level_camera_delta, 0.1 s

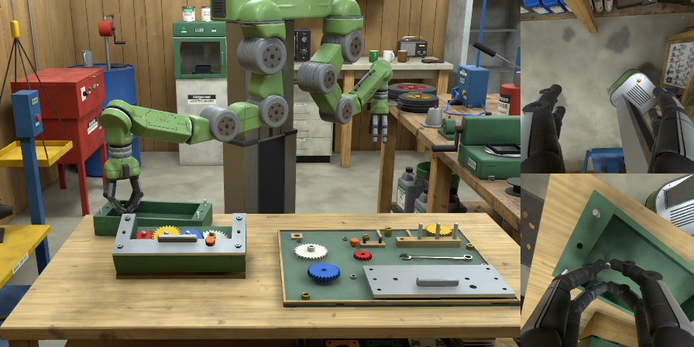R -374 570 1456, -1 100 0, 88 1 47, 4, tips 18 -9 146, 18 11 146, -18 5 144, -18 -6 144. L 463 554 2192, 0 100 0, -6 0 -100, 126, tips 18 74 147, 18 -74 147, -18 -74 147, -18 74 147. Base. Camera 1498, 0 31 95, 100 0 0

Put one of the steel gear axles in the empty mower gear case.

R500500500500500500496t500506497i500490496m500493497r500507497 L500500500 B500500500
